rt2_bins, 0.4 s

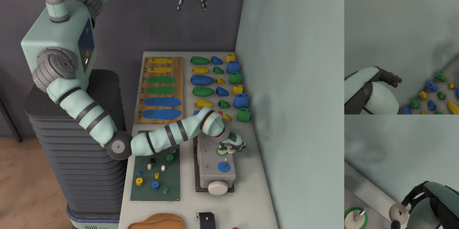R 616 -304 1021, 1 9 -100, 100 -9 0, 18, tips 14 18 90, 15 58 91, 5 37 55. L 471 143 1347, 0 0 -100, -100 0 0, 81, tips 13 10 103, 18 -89 104, 3 -90 105. Base. Camera 411 -997 1873, -1 72 -70, 100 1 0

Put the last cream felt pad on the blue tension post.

0 113 109 126 128 128 128 211 128 128 128 128 128 128 128 128 128 128 128 128 128 128 128 0 128 128 128 128 128 128 128 128 128 128 128 128
